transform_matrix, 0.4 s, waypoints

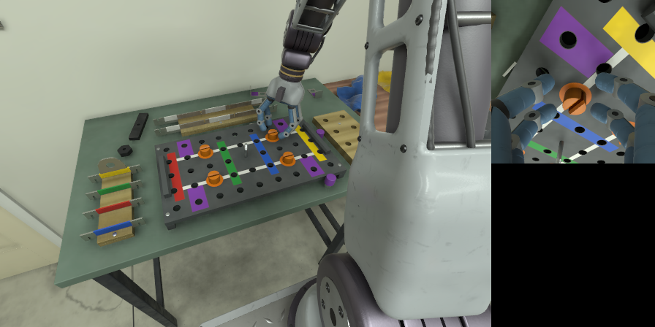R 774 -102 35, -4 19 -98, -77 -63 -9, 42, tips 19 -27 147, 18 31 147, -18 27 146, -18 -27 147. Camera 300 163 461, 64 -23 -73, -34 -94 0
matrix: 0.638 -0.769 -0.037 0.774 -0.752 -0.632 0.187 -0.102 -0.167 -0.091 -0.982 0.035; gripper: 0.042; thumb: 0.019 -0.027 0.147; index: 0.018 0.031 0.147; middle: -0.018 0.027 0.146; ring: -0.018 -0.027 0.147

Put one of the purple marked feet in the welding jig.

matrix: 0.505 -0.863 -0.029 0.810 -0.851 -0.503 0.152 -0.160 -0.146 -0.052 -0.988 0.067; gripper: 0.039; thumb: 0.019 -0.026 0.147; index: 0.018 0.028 0.147; middle: -0.018 0.027 0.147
